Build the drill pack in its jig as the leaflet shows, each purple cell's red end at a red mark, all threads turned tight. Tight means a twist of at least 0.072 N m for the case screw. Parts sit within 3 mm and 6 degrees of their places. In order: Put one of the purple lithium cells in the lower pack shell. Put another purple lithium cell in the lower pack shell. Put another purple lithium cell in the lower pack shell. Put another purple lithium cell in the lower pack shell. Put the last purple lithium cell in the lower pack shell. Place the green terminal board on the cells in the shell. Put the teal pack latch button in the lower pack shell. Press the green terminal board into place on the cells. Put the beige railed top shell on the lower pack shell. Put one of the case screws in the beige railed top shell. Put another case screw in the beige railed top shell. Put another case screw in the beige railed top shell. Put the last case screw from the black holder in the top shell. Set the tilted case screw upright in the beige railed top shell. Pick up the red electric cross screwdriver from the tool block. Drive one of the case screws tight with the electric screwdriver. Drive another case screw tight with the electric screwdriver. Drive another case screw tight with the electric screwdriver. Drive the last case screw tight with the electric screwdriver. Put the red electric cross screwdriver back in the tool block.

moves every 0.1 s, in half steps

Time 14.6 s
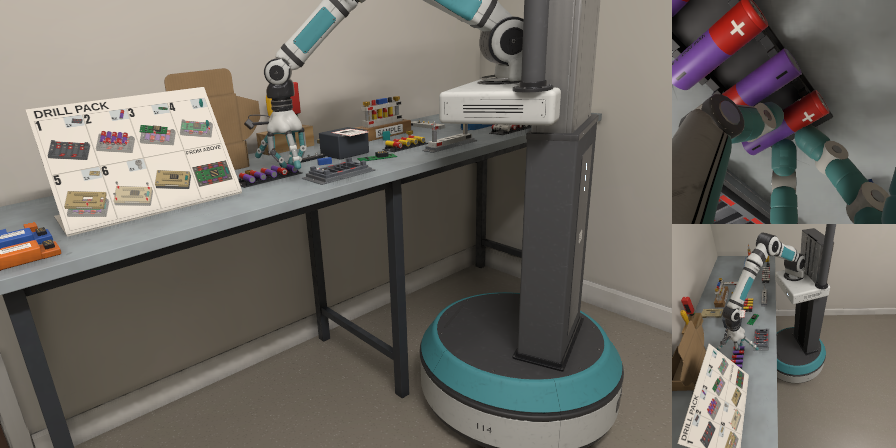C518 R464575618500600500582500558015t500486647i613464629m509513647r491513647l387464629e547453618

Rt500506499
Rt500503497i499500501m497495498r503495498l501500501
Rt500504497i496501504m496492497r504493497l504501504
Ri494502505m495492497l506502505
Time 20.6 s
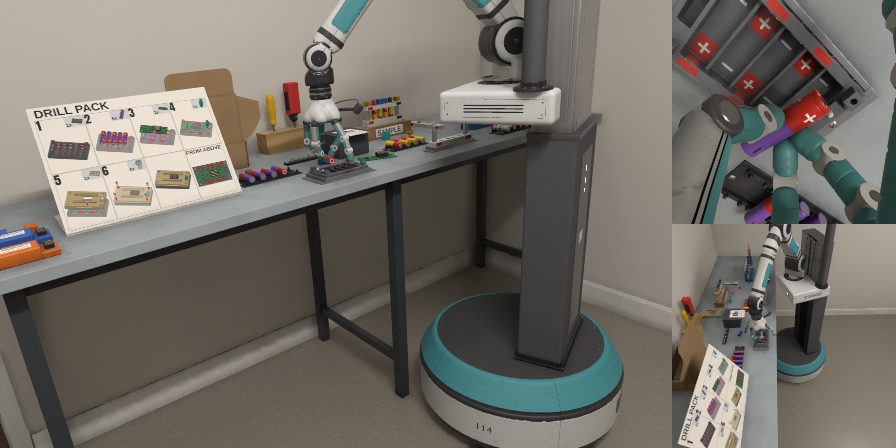C518 R493568601500600500413500451012t500486646i590471645m507512646r493512645l411471645e565434611

R513504494500478500500
hold
R502498502500500500500
hold
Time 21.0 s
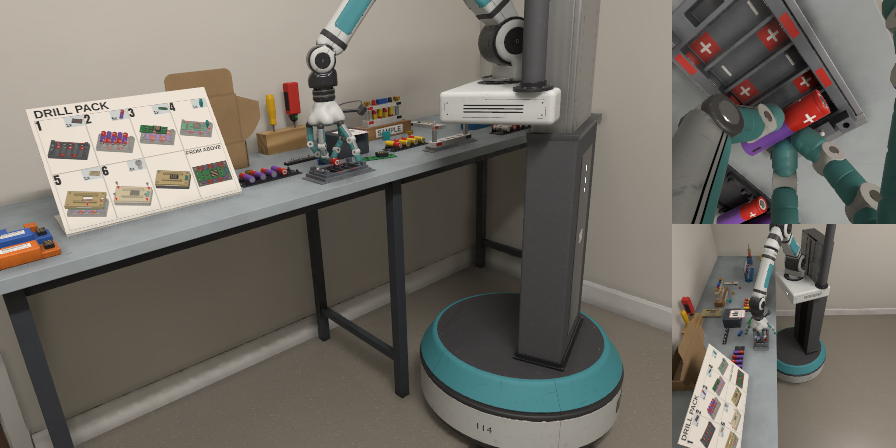C518 R494569600500600500419500442012t500486646i590471645m507511646r492512645l411471645e565434610

R504504501496500499500
R506512501491500495500
R507516503491500495500m501488495
R504514501493500497500
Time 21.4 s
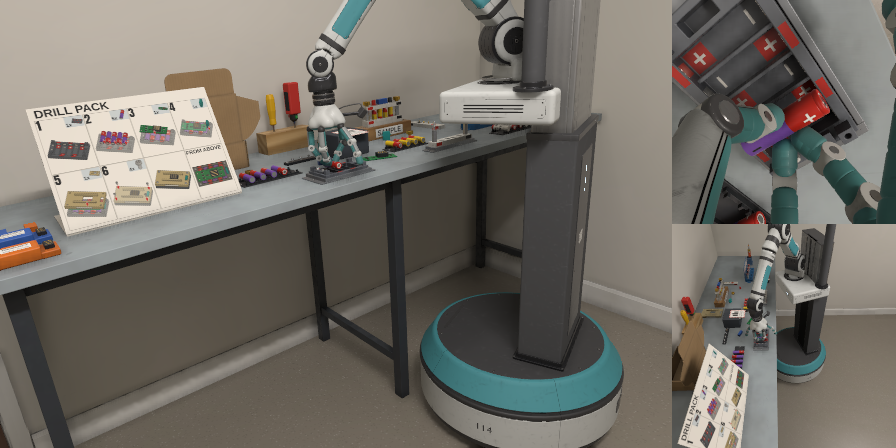C518 R495572600503600495419500442009t500488645i590471645m508509645r492510645l411471645e563436611

R502508500
R500504502i499500501m493498497r505498498
Rt500504498
R501502504t500495505i523493484m498505504r501506504l476493484
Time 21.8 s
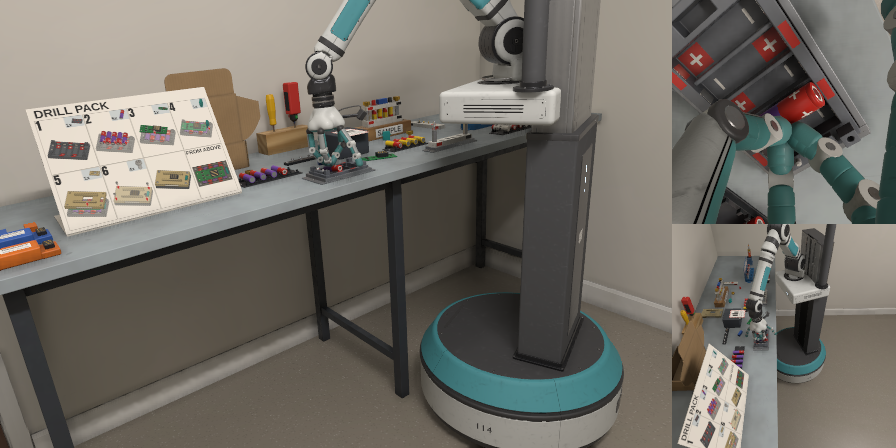C518 R494573600503600494419499442000t500495642i589470645m507505643r493506643l411471645e562437612

R501502504502500500500t500496505m498503504r501503504
R502504502505500503500t500497505m498501503
R504508497505500503500t500499503i509497493m496497500r502498501l492497493
Rt500499503m495494502r504496500
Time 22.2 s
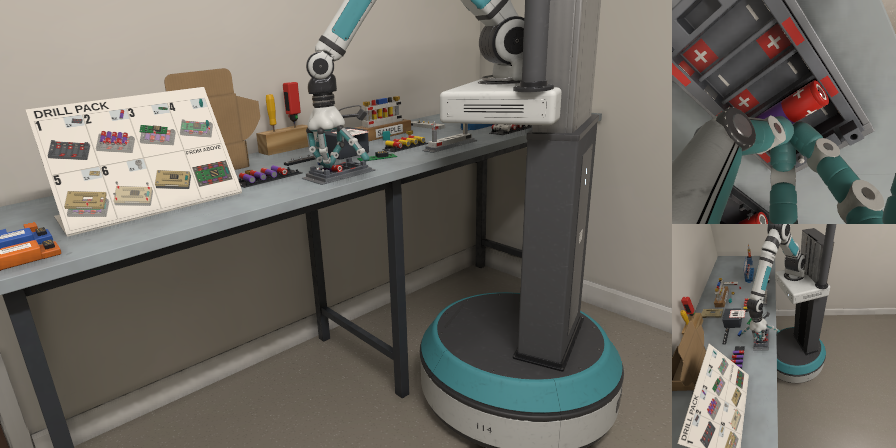C518 R494573601502600497419500442001t500497643i613463629m507508648r493509647l388464630e562436611

Rt500499503r504495501
R506508499r505494501
Rt500498501i499501501m494492494r505494496l501500501
Rt500499499i497501503m493492493r505494493l505502504
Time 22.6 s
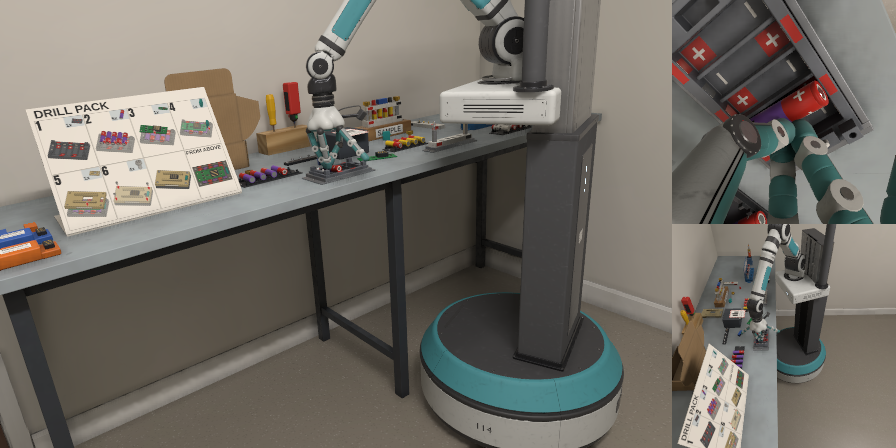C518 R494573600502600497419499442000t500499644i613464629m506507651r493507650l387463629e563436611

R502498500500500500500t500501499i496501504m492491494r506493493l506502505
Ri496501504m492490495l506502505
Rl504501503
Rt500503499i497501502r507493495l504501503
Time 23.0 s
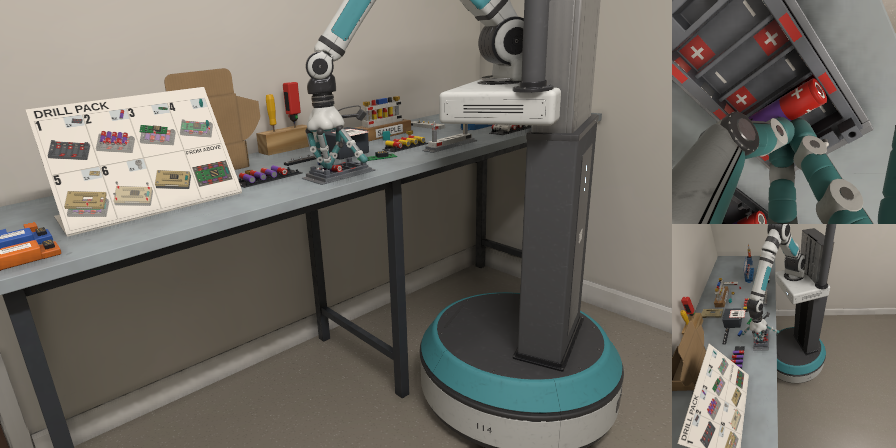C518 R494573600502600497419500442000t500498644i608465634m506506651r493507648l394465635e563436611

Rt500502499l504501503
R509494503502500502500
R517484505507500503500
R517482505507502503500
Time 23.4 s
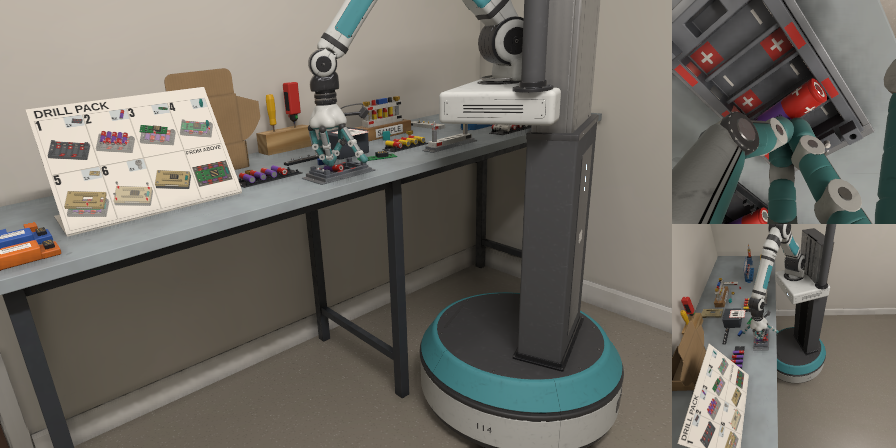C518 R496571601500600499418500442000t500497645i603467638m506505651r493507648l397466637e565435611

Rt500503499
Rt500504498i504499497m491491494l502501501
Rt500505498i503499498m491490494r508492494l503501502
Rt500506496i502499498m490489493l504501503
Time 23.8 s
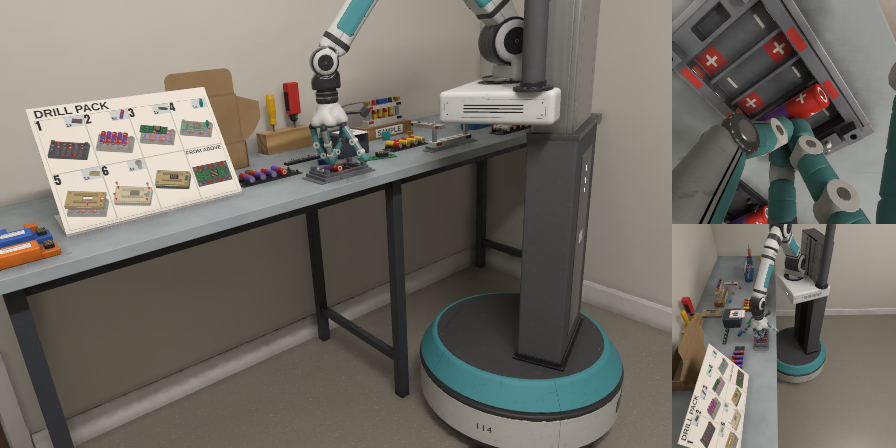C518 R496571601500600500418500443000t500497645i605466637m506505651r493507648l399467638e566434611

R504500499t500507496m490489493r509491493l502501501
R502506500t500505497i498501501m491490494r508492494l505502503
R502510500t500499500i495502503m494495497r505496497l505502503
R504514501l501500501
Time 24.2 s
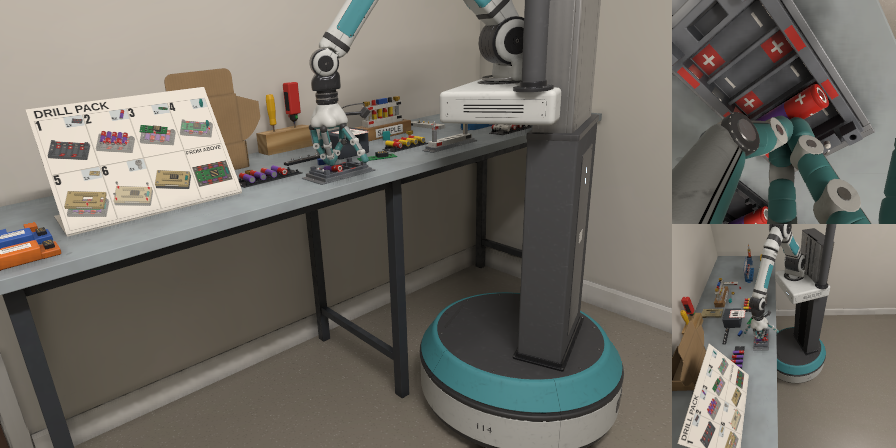C518 R496571601500600500418500443000t500496645i601467638m506505651r493507648l404469641e565434611

R504520501l498499499
R507524503t500500499i499500500m495497497r505497497l496499498
R507526503i501500500l496499498
Ri502499499l497499498
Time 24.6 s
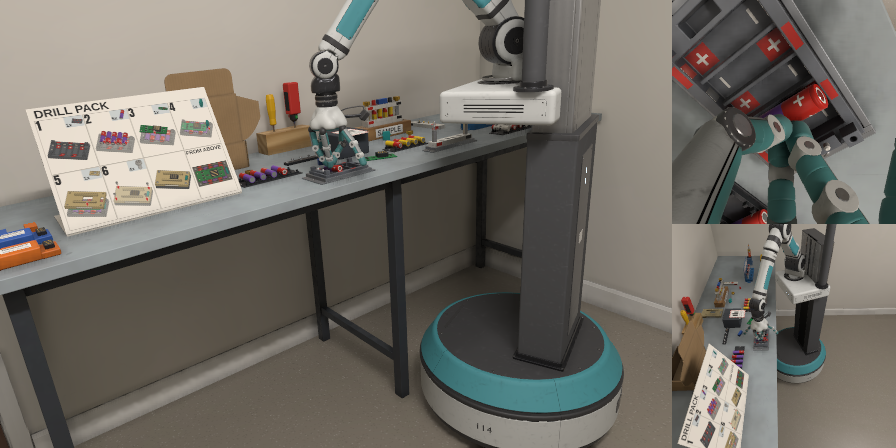C518 R495573601499600499418499443000t500495645i601467639m505506650r492506648l399467639e564435610

R511516504t500504498i503499498m493492495r507494495l497499498
Rt500505498i503499498m493491495l497499498
Rt500506497m492490494r508493494l497499498
R509510505t500507497r509492494
R509500505t500508496m491488492r509492493
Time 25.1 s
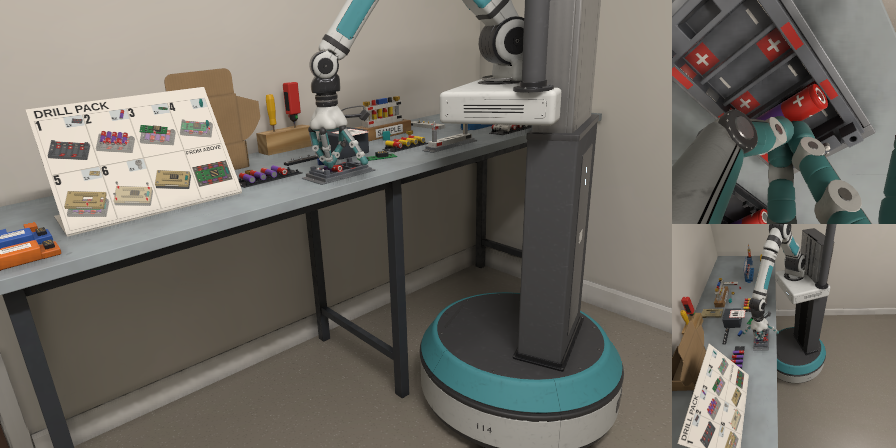C518 R495573601499600499418499443000t500497644i604466637m505507651r493506648l396466637e564435611

R512482502t500508496i499500500m490486492r509491493
R514462496t500509495i499500501m489485491r510490492l501500500
R509460494i499501501l501500501
R506480497t500510494i499501501m488485490r511489491l502501501
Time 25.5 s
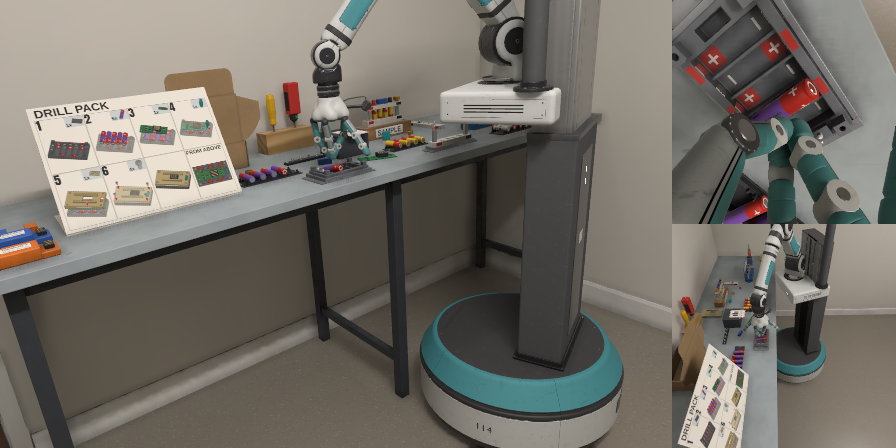C518 R497566600500600500418500443000t500497645i603467637m505505651r493506648l397466637e569432611

Rt500511493i499500500m487485490
Rt500512492i499500500m487484489r512488490
R502498500t500513492i498500501l501500501
R516502483t500507495i494502504m490489493r509492493l507502504
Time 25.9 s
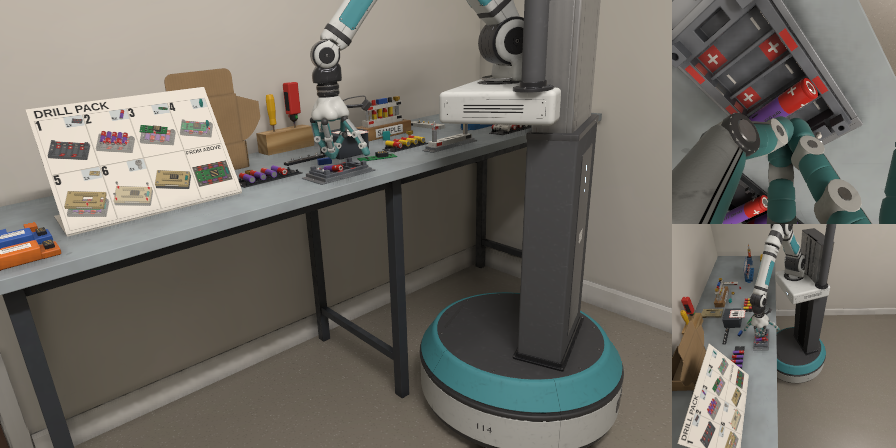C518 R497567600500600500418500443000t500498645i601467638m505505651r493506648l399467638e569432611

R541510453t500499500i494502504m495495497r505498498
R546518448i493502504m495496497
R528522471i499501501l500500501
R509522494i502499499r505498497l497499498
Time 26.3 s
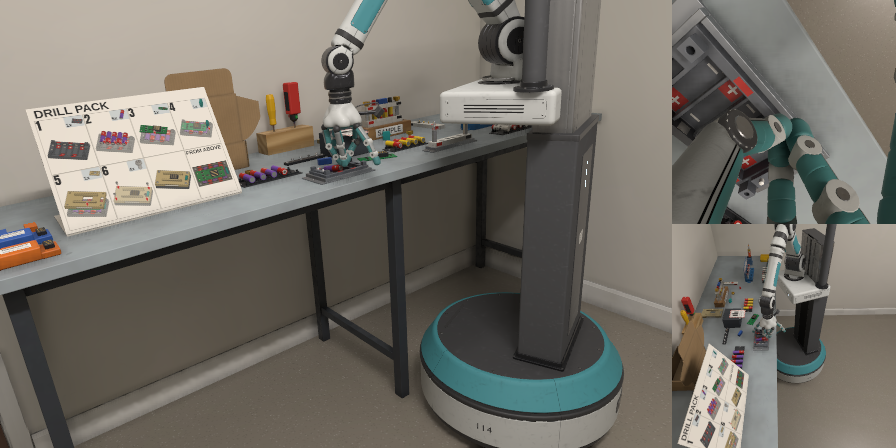C518 R504571592500600500418500443000t500495645i596469642m505505650r493506648l404469642e570431607

R502522502t500501499i505499497l495498497
R501516504i504499497
R499506504t500501499i503499498
R499500504t500501499m495498498l498499499
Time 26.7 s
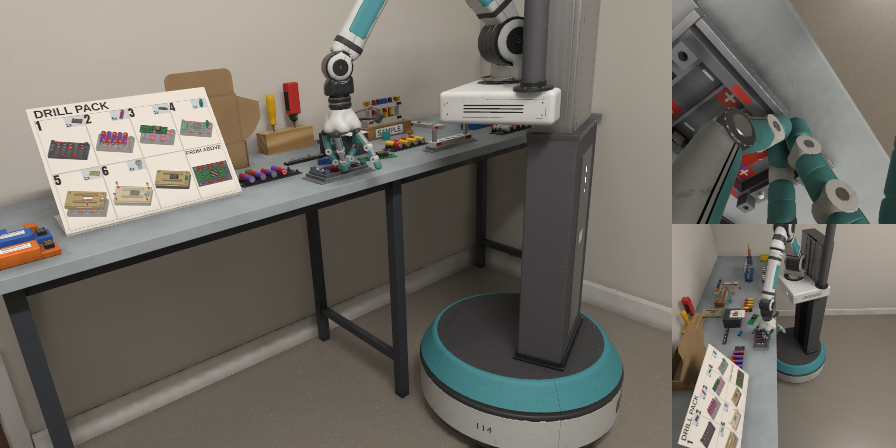C518 R504574592500600500418500443000t500495645i600468639m505504650r493506647l400467639e568433606

R499500506t500500499r504498498
R497498505m495498498l499500499
R496496503m495498498
R496494501
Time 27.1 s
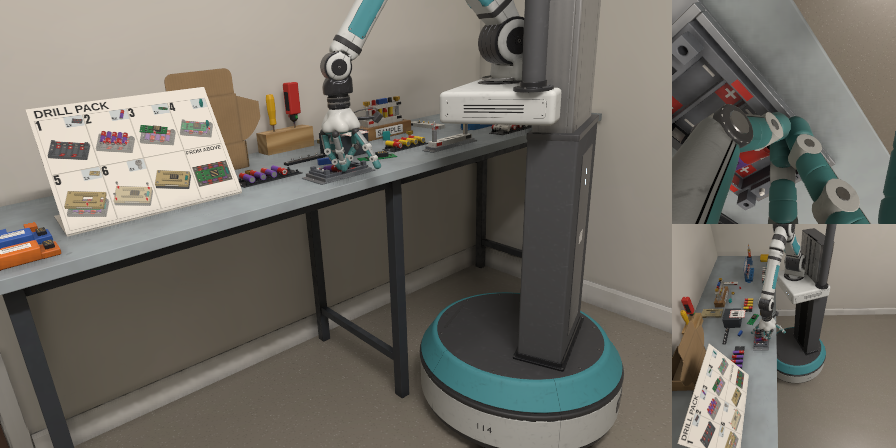C518 R503574592500600500418500443000t500493645i601467639m506503650r495506647l399467638e568433607

R493494497i501500500m495499498r502498498
R493496497
R495498497m496499498
R498500498i503499497
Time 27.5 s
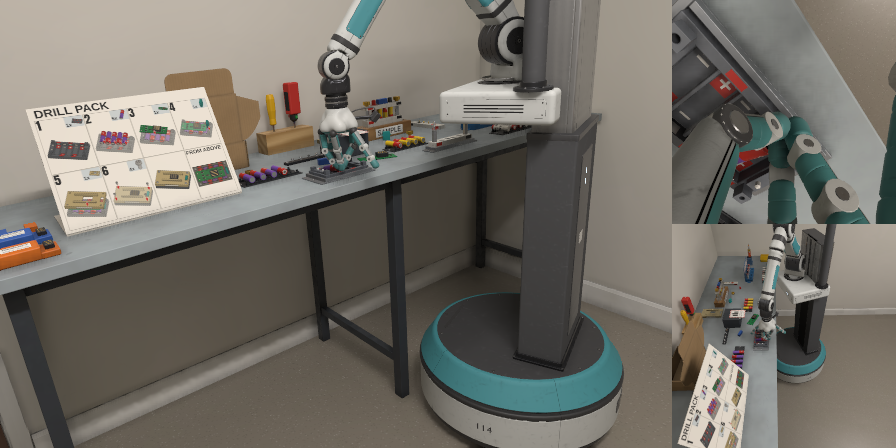C518 R502573591500600500418500443000t500493645i602467638m506503650r494505647l399467638e567433606

R500502502t500501499i504498497
R502504502r502498499
R502504502i499500500
R500502502i499500500
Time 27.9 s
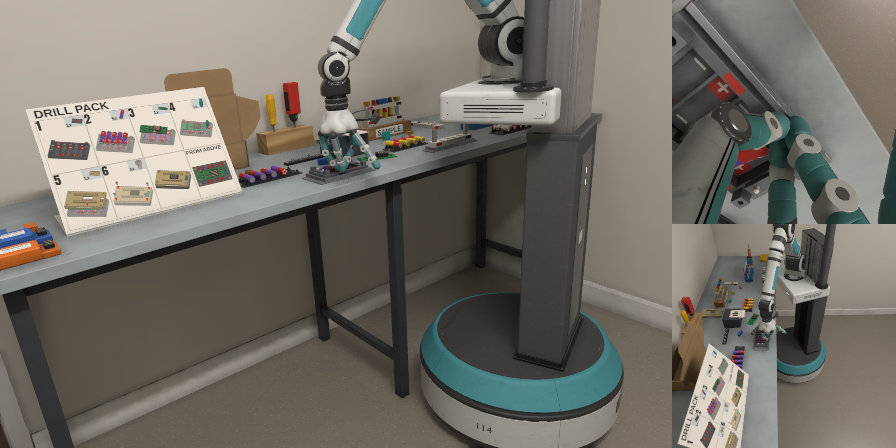C518 R502574591500600500418500443000t500493645i604466636m506503650r494505647l399467638e567434606

R500500502t500501499
Ri498501501m496500499r501499499
hold
Rm497500499
R502492502
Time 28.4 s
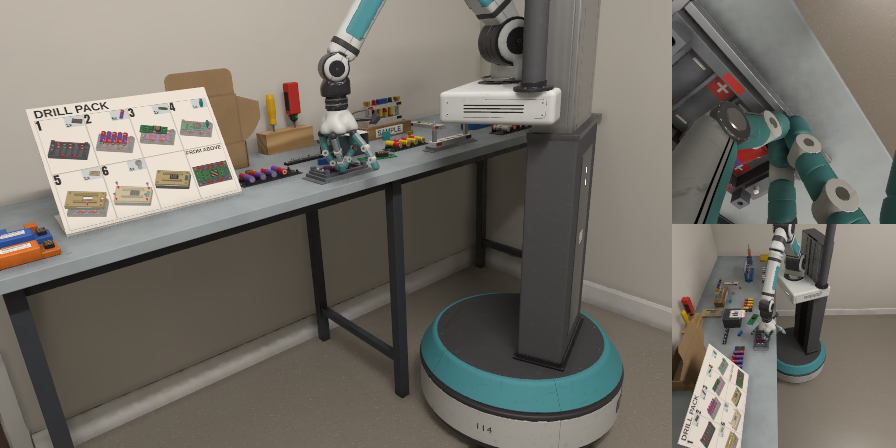C518 R502574591500600500418500443000t500492645i602467637m506502650r494505646l399467638e566434606

R508480501r500499499
R507474505
R500476510t500501499
R484484529
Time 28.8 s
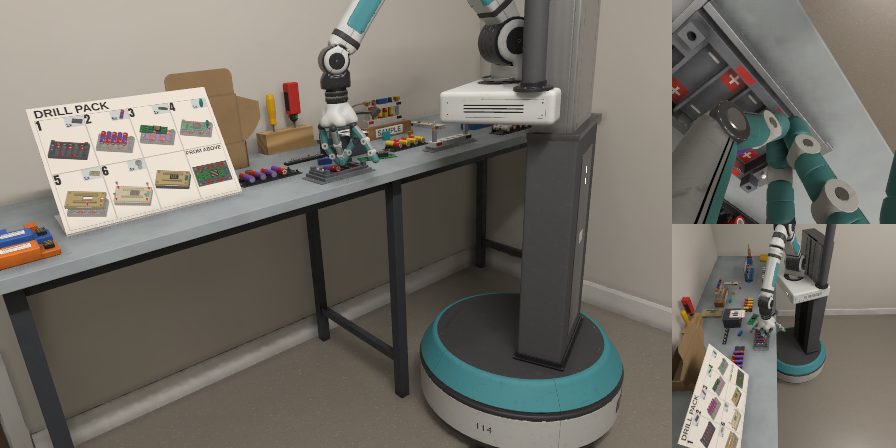C518 R502570593500600500418500443000t500492644i602467638m505502650r492505646l399467638e569432607

R466494554
R468500554r503499499
R486500527
Rt500494501i511496492m500504501r502501502l488496491
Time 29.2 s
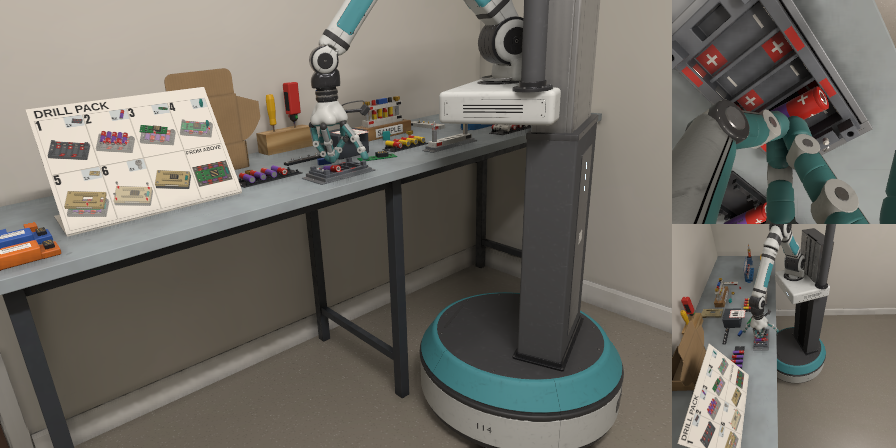C518 R496570601501600500418500443000t500492644i602467637m505502649r493505647l399467638e566434611

Rt500496501r503499503
Rt500496501
R505500495t500498501
R512502484t500499501
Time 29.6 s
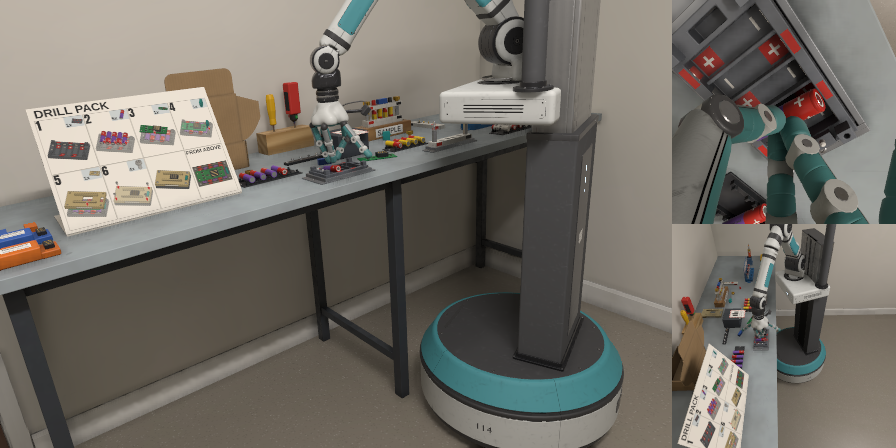C518 R497570600500600500418500443002t500487645i611464631m505502649r492506651l387463629e566434610

R513504482t500500501
R509508491t500502498i501500499m497500499r506494495
R504510499t500514490i499501501m490490490r513484488l503501502
R502510502t500523482i496502504m484482482r519476480l506502505
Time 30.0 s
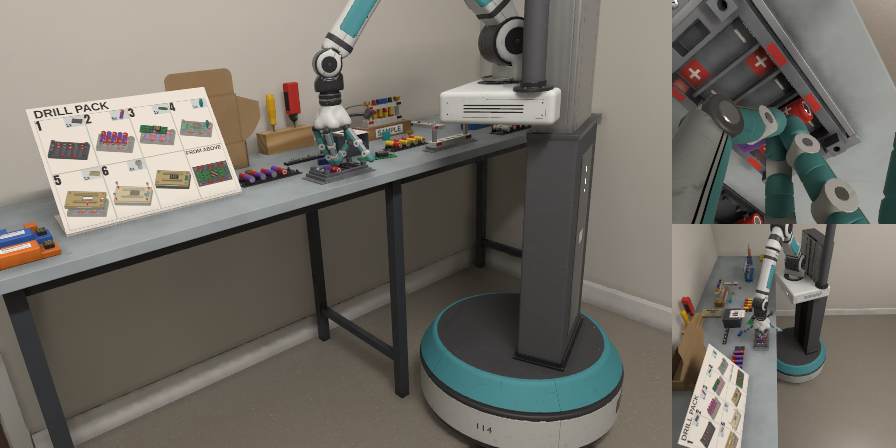C518 R498572598500600500418500443000t500490643i610464632m505499648r493501648l389464631e566434609

R502506500t500522483i492503506m484484482r519478481l506502505
Rt500514490i491503507m488489488r514486487l506502505
Rt500506495m491495493r510491492l506502505
Rt500500499i494502504m495500498r506497496l506502505
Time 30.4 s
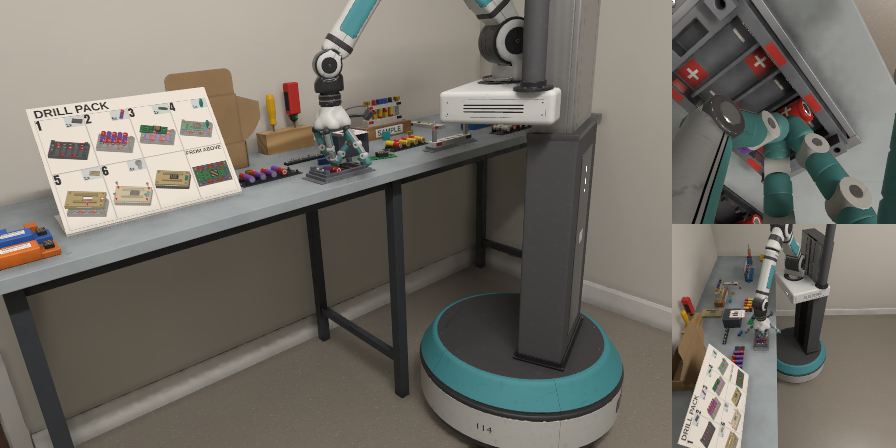C518 R498572598500600500418500443000t500491642i601467639m505500647r494499648l396466637e566434609

Rt500494502i493502504m499505501r502503500l506502504
Ri496501502l506502504
Rt500496502r502502500l503501502
Rt500500501i502499499m498503501r503500500l501500501
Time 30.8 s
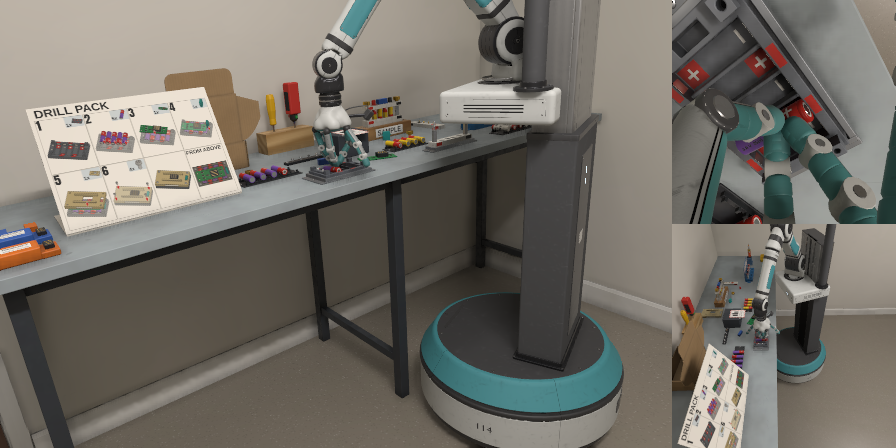C518 R498572598500600500418500443002t500486644i596469642m506501647r493501648l402468640e566434609

R502502502t500512493i504499498m492494494r510491492l499500499
R500506502t500523485i501500499m486485486r516483484
R500508500t500523483i498501501m484483483r517480481l501500501
R502508500t500515490i494502504m488489489r513487488l507502504
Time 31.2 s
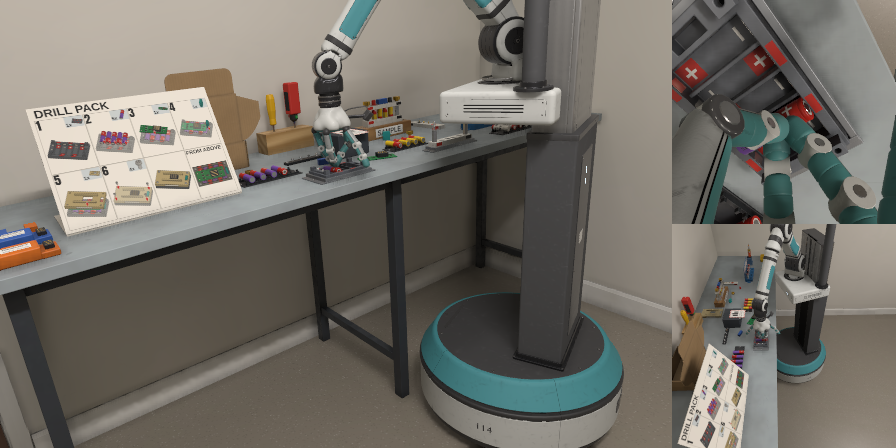C518 R497573598500600500418500443000t500492641i597469641m506500646r494499647l401468640e565435609

R502510502t500508495i493502504m491494494r509492493l507502504
R500510502t500502499i493502504m495499498r505498497l507502504
R500510502t500495502i493502504m498504502r501503501l507502503
Rt500494502i499500500m499505502r500505502l502501501
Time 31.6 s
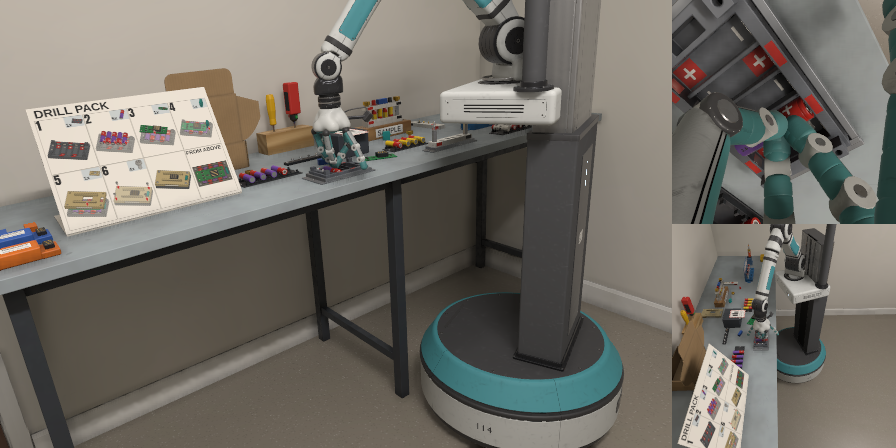C518 R497574598500600500418500443000t500489643i590471646m506500647r494499647l410471645e564435609

Ri504499497l498499498
Ri508497495l493498496
Rt500506497i509497494m495499498r504499498l491497494
Rt500517489m488491491r510491490l493498496
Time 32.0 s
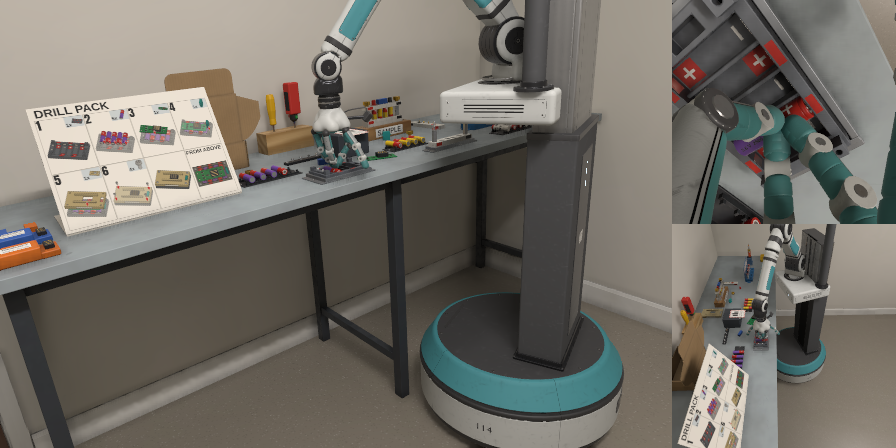C518 R497574598500600500418500443001t500487643i597469641m507500646r494499646l404469641e564435609

Rt500525482i501500500m483483483r515484483l499500499
Rt500518488i493502504m486488488r512488488l507502504
Rt500510493i493502504m490493493r509493493l507502504
Rt500503497i493502504m494498497r505498497l507502504
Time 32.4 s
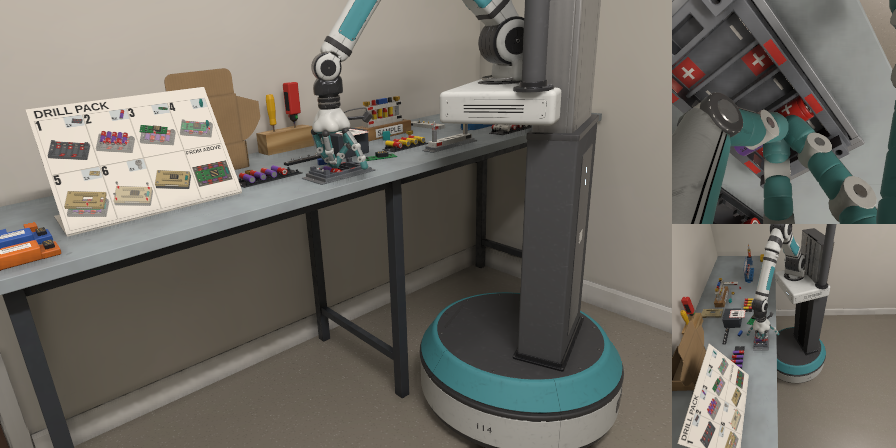C518 R497574598500600500418500443000t500491641i592470644m506499646r494499646l408470643e564435609

R504504501t500499500i495502503m499502501r502500500l506502503
R502494502t500497501i502500499m499503501r499504502l499500499
R500478502500500502500t500491503i513496492m507513504r492513503l487496492
R476456512500500510500t500487504i522493485m513522504r489518501l482494489
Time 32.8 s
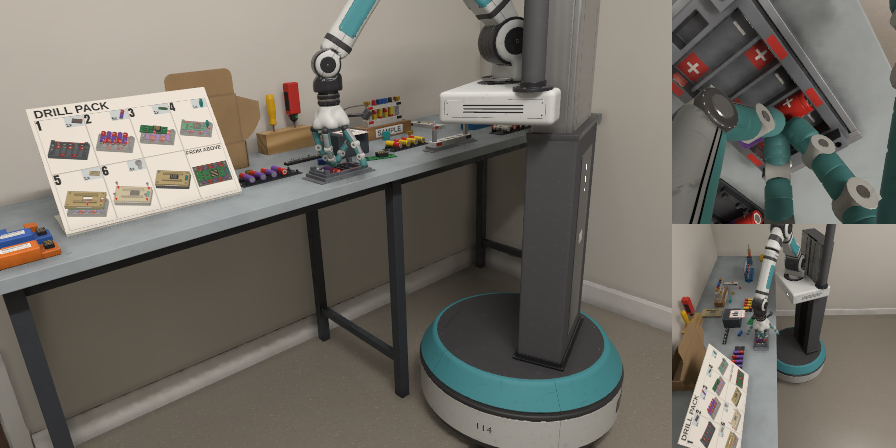C518 R496571599499600500418499443008t500485643i597469641m508506648r491505648l404469641e566434609

R445442525499500516500m510519501r490519501l484495489
R425450534499500516500t500494502i511496491m505512499r495512500l489497492
R415468538500500514500t500499501i505498496m500504498r499505500l492497493
R409486539501498504500m499500498r501501499l495498496
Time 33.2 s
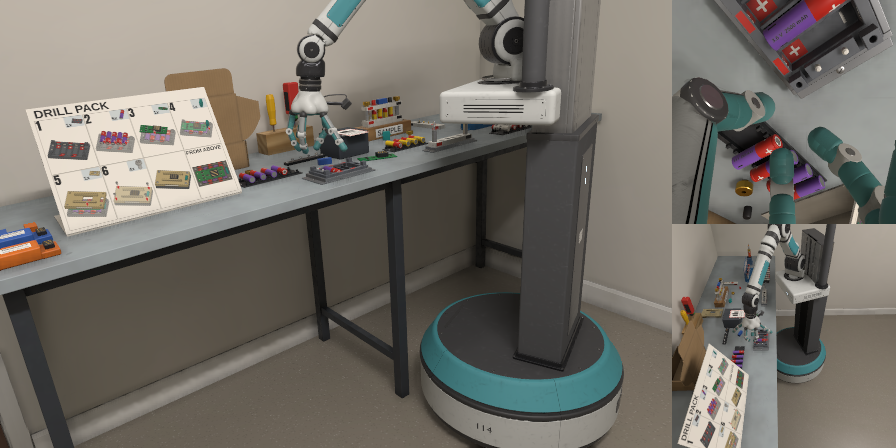C518 R478562606488599499419490442033t500476646i611464631m515520648r484519648l390464631e566434613

R407500539501498496500t500501500m499499499r502499499l496499497
R413516536502500488500t500501500m499498499
R420526533501500484500t500501500m499499500r502499500
R445522523500500488500m499499500
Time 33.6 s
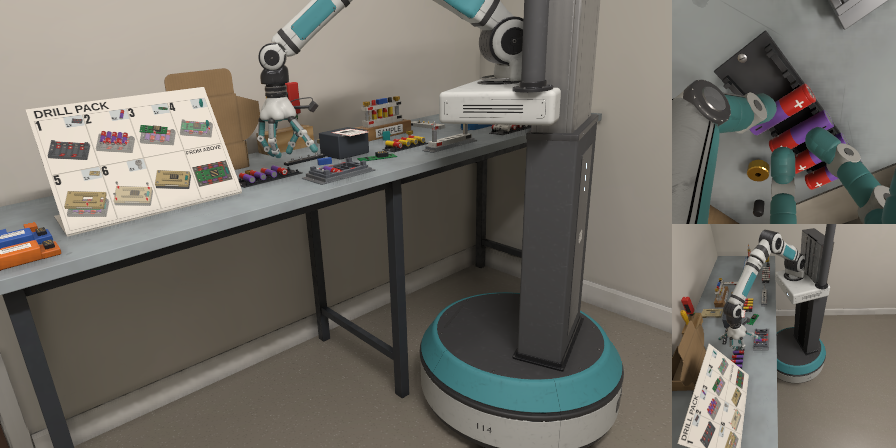C518 R459566613499600500419499442030t500478646i613463629m514519647r486519647l387463629e550449615

R478508512t500501500m499499500r501499500
R498496502500500500500
Rm499499500
Rm499499500r501499500
hold
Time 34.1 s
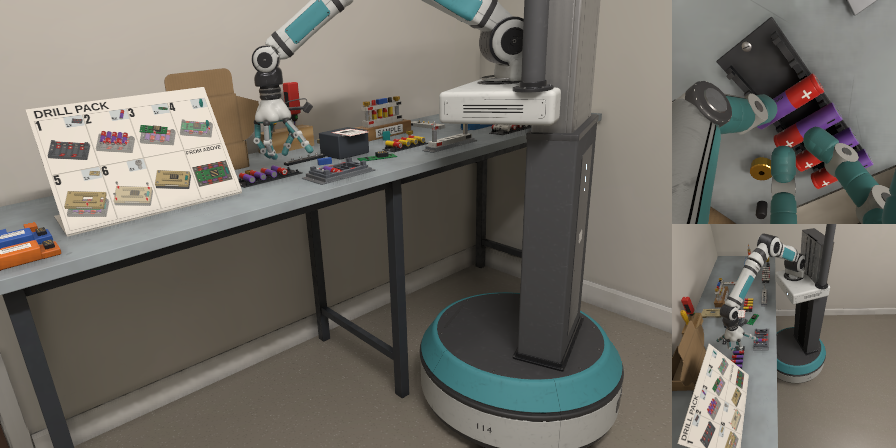C518 R458567614500600500419500442028t500478646i613463629m513518647r487518647l387464629e546453616

R500514498
R497536494
R497546494
R500538498
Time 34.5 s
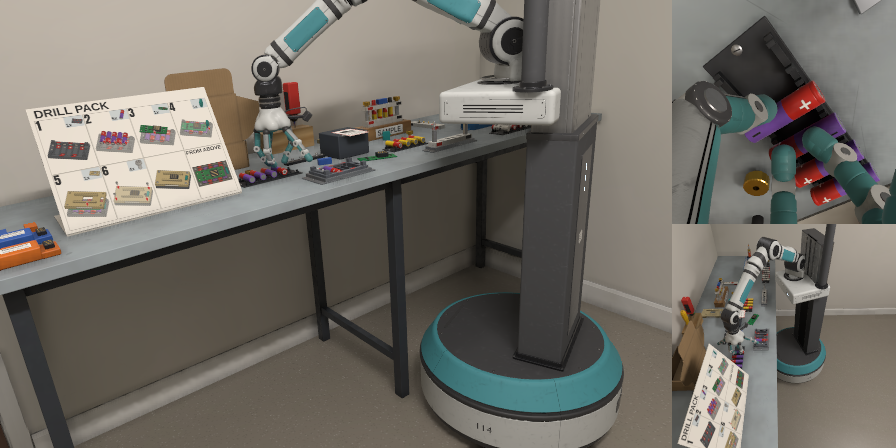C518 R457574613500600500419500442027t500478646i613463629m513517647r487517647l387464629e544457616

R502522502
hold
R502502500
Rm500503501r499503501
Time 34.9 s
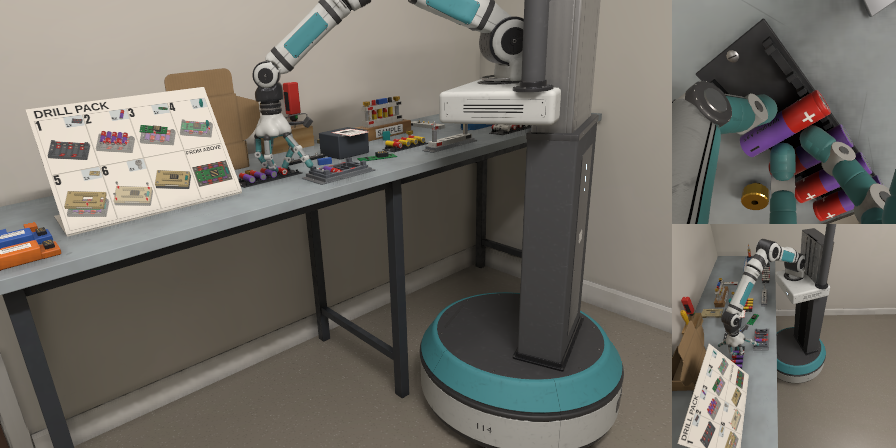C518 R457576613500600500419500442024t500478646i613463629m512515646r488514646l387464629e543459616

Rt500499501m500503501r500502501
Rt500503501m498499501r502499501
Rt500504501m497498501r503498501
Rt500506500r503497501
Rt500506499m496497500r504497500
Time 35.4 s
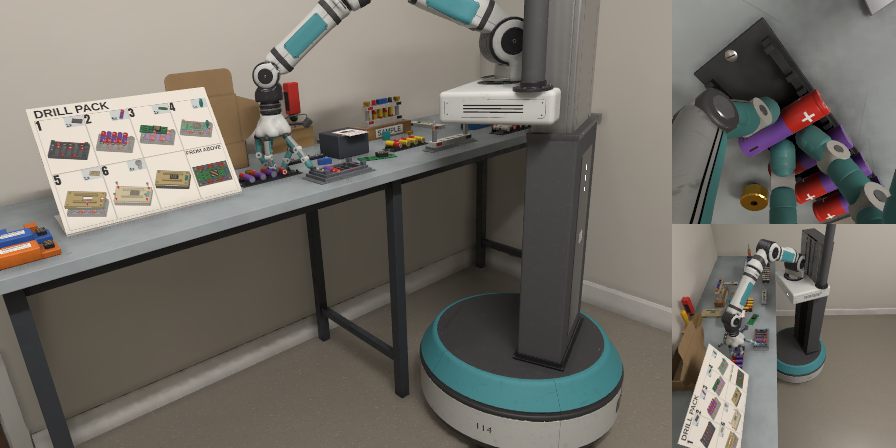C518 R456577613500600500419500442017t500482648i613463629m510512647r490512647l387464629e543459616

Rt500503499m499500500r501500500
Rt500507496i498501502m496496497r504496496l502500501
Rt500511493i494502505m495492494r506492494l505501504
Rt500514492m494490493r507490493l506502505
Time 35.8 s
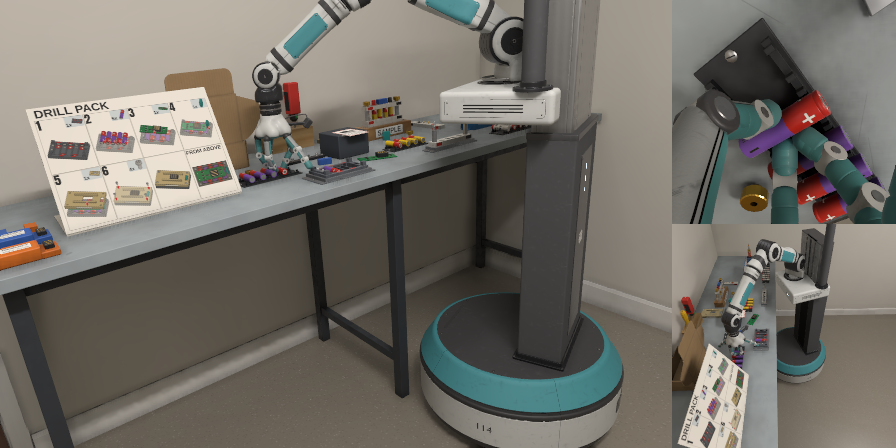C518 R457577613500600500419500442014t500483646i610464632m508512646r493512646l390464631e543459616

Ri494502505m495491494r505490494l506502505
Ri494502505l506502505
Ri494502505m496491495r504491495l506502505
Ri494502504r503490495l506502504
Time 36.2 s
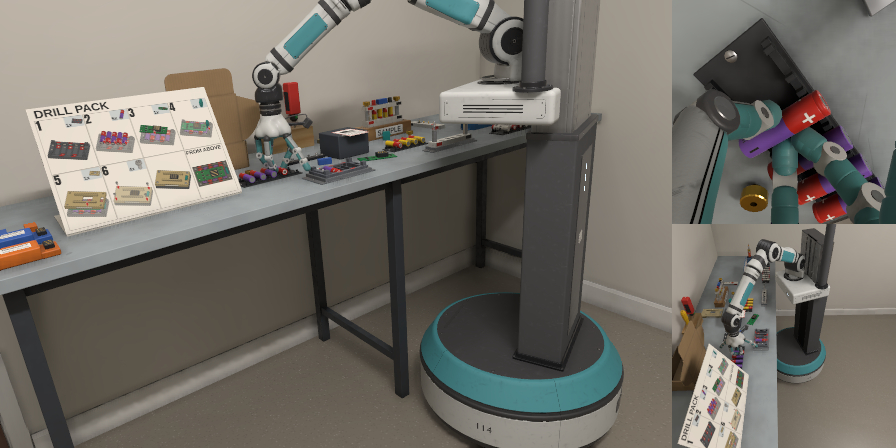C518 R457577613500600500419500442013t500483646i603467637m508511645r493511646l396466637e543459616

Ri494502504l506502504
R504486499i494502504m497491496l506502504
R504468499i493502504l507502504
R520454499501500506500i493502504l507502504
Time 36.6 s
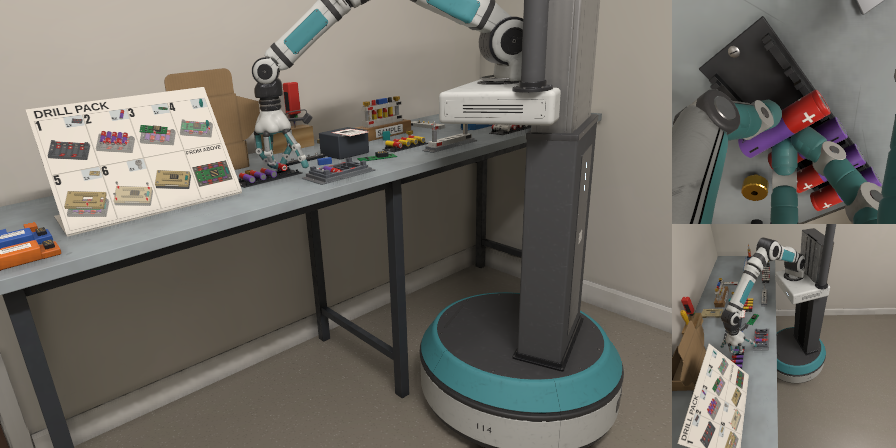C518 R457573613499600500419499442013t500483646i596469642m508511646r493511646l404469642e544457615

R550452494500500512500
R575456490499500520500i495502503m498491495r503490495l505502503
R585468488500502524500
R589482488499502518500
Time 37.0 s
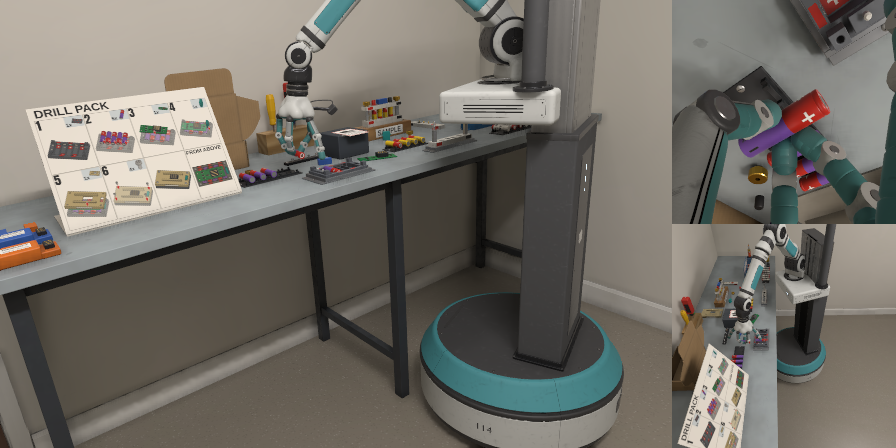C518 R473565611484599500419486443013t500483647i590471645m508511645r493511646l409471645e559439615

R593492487497502509500
R593502487499502496500m498491495r502490494l501500500
R591508485499500484500
R589516486500500478500
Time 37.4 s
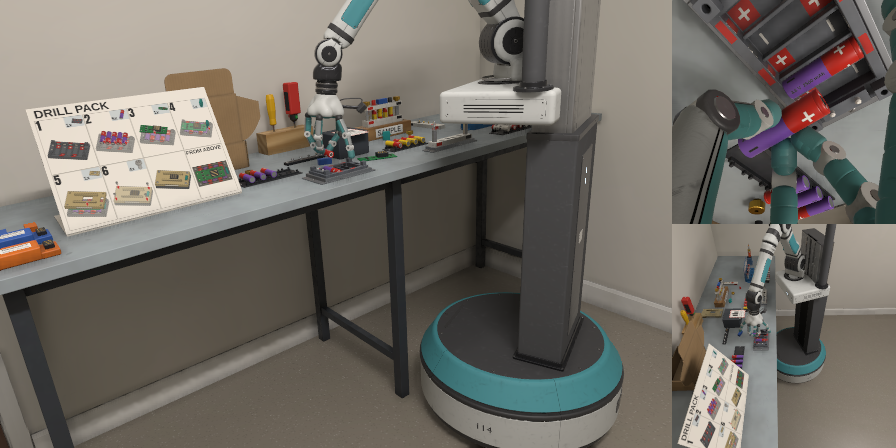C518 R493566608489599499418490443013t500483647i590471645m508510645r493510645l411471645e570431614

R587524486502500473500m499491495r501490495
R565520489501500480500
R530508497
hold
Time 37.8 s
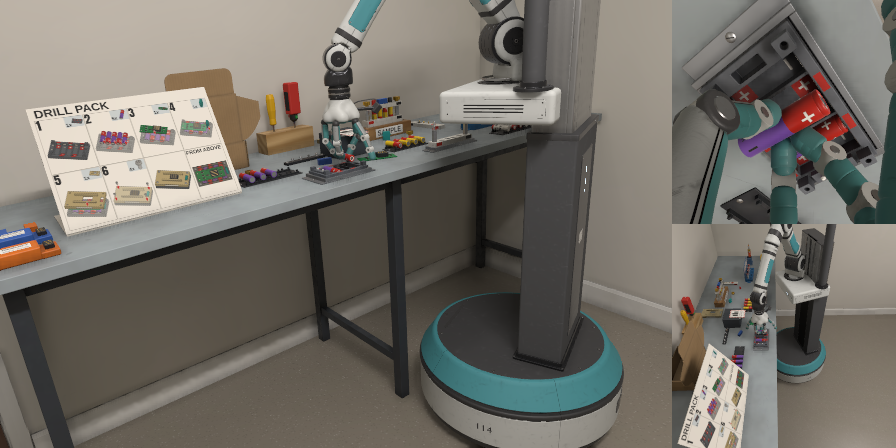C518 R504569606500600500418500443013t500483647i590471645m508510645r492510645l411471645e571430613

Rt500514492m500491496r501490495
hold
hold
R500508500495496497500
R498518500491494493500m500491496r500490495
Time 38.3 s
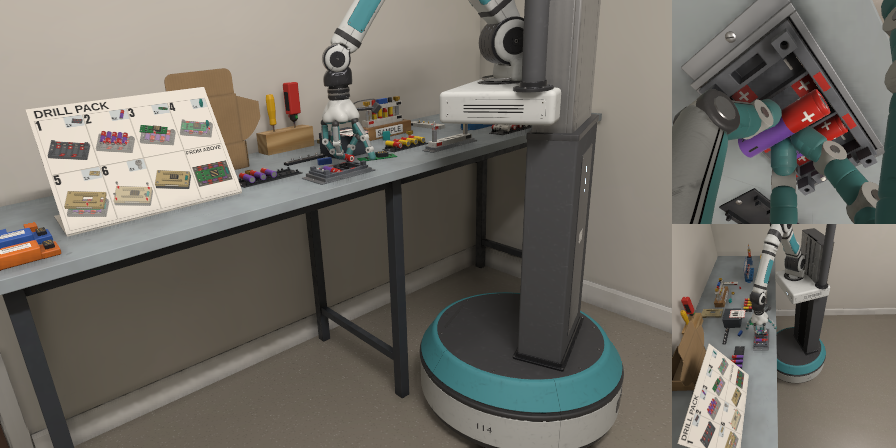C518 R504570606501600499418500442013t500483647i590471645m508510645r492510645l411471645e570431613

R500518500491496495500
R502512502495500497500
R502506502
hold
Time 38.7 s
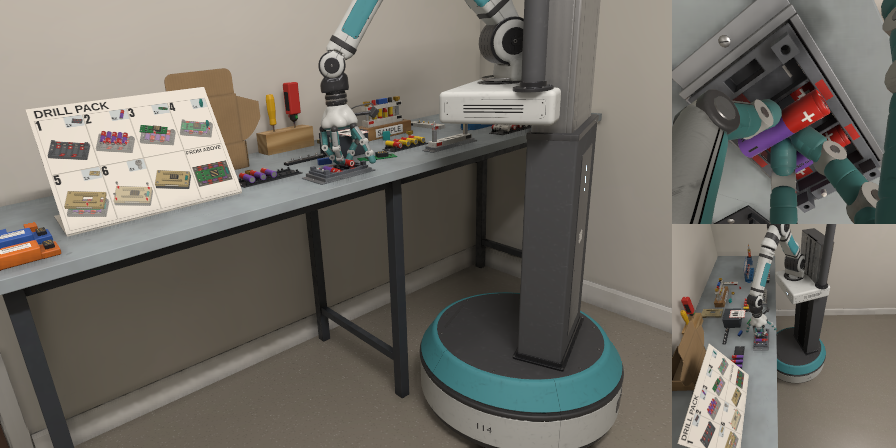C518 R504574606504600495419500441013t500483647i590471645m508510645r492510645l411471645e567433614

R500500502m501491497r499490496
R499500504
R501502504503500504500
R504502499505500505500
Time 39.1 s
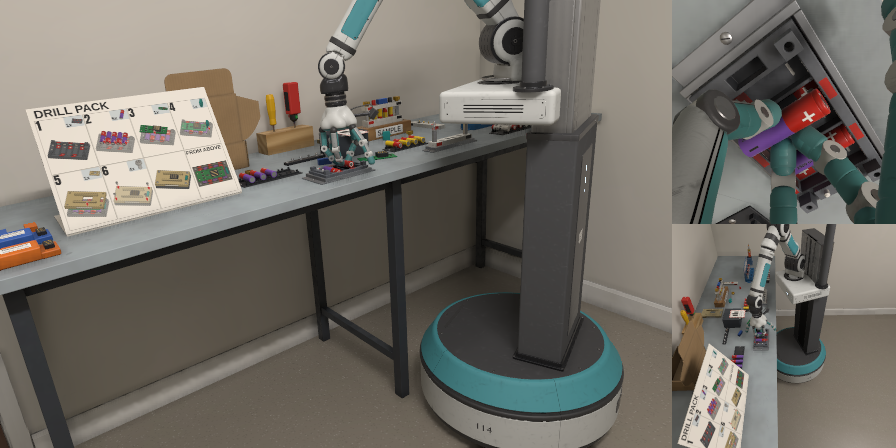C518 R503574607503600495419500441013t500483647i590471645m509510646r492510645l411471645e566433614

hold
hold
hold
hold
R502500500t500511494m500494497r501494497
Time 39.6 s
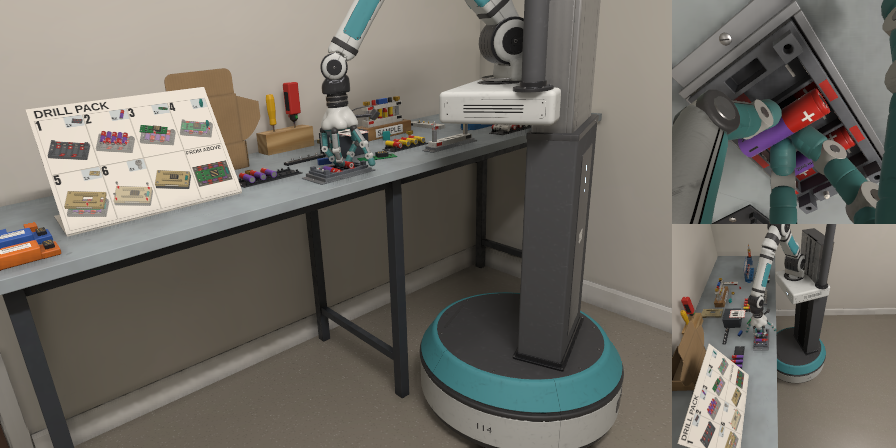C518 R503575607502600497419500441013t500483647i590471645m508510646r492510645l411471645e567433614

Rt500504498m500498499r500497499
Rt500499500m501500500r499500500
R504496501m501500500r499500500
Rm501501500r499501500
